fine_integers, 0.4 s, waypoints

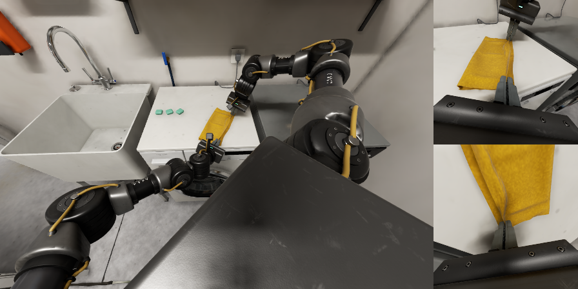R 471 -594 20, 30 -9 -95, 92 30 26, 2. L 393 -375 21, 36 -83 -41, -93 -31 -20, 2. Camera 101 -56 556, 42 -45 -79, -74 -68 0
47055,-59382,1973,16926,22801,1589,201,39276,-37527,2117,17686,-14670,13202,183

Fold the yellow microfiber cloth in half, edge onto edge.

47083,-59412,1946,16927,22793,1595,1301,39305,-37518,2111,17697,-14674,13199,1283
